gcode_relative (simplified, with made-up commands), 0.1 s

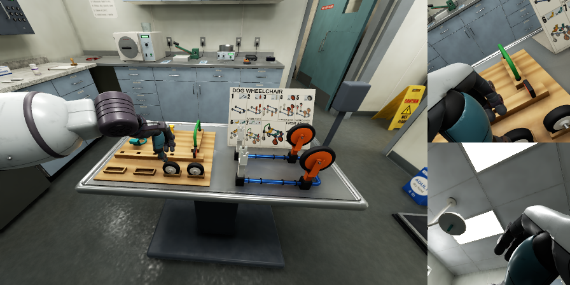R 599 -557 308, 57 81 13, 0 -16 99, 50, tips 22 23 153, 30 93 155, 6 93 155. L 712 207 130, 4 -9 -100, -100 0 -4, 34, tips 22 -31 153, 34 -85 155, 9 -85 154. Base. Head 3 36. Camera 262 5 510, 81 4 -59, 5 -100 0

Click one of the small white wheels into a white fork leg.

T1 G91 G1 X0.0 Y0.0 Z0.0 A0.0 B0.0 C0.0 S51.0
T2 G91 G1 X0.0 Y-0.7 Z-8.9 A0.0 B0.0 C0.0 S33.9
